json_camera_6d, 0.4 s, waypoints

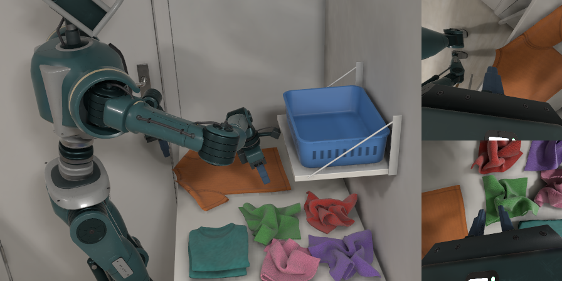R 161 107 1748, 39 79 47, 12 47 -88, 29. L -154 42 2020, 20 84 51, 93 -33 19, 0. Base. Camera 1845, -8 -88 -48
{"right": {"position": [0.161, 0.107, 1.748], "rotation": [0.914, -0.396, -0.087, 0.119, 0.468, -0.876], "gripper": 0.029}, "left": {"position": [-0.154, 0.042, 2.020], "rotation": [-0.325, -0.437, 0.839, 0.925, -0.330, 0.187], "gripper": 0.000}, "base": [0.000, 0.000, 0.000]}

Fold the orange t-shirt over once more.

{"right": {"position": [0.161, 0.107, 1.748], "rotation": [0.914, -0.396, -0.087, 0.119, 0.468, -0.876], "gripper": 0.029}, "left": {"position": [-0.154, 0.042, 2.020], "rotation": [-0.325, -0.437, 0.839, 0.925, -0.330, 0.186], "gripper": 0.000}, "base": [-0.002, -0.004, 0.025]}
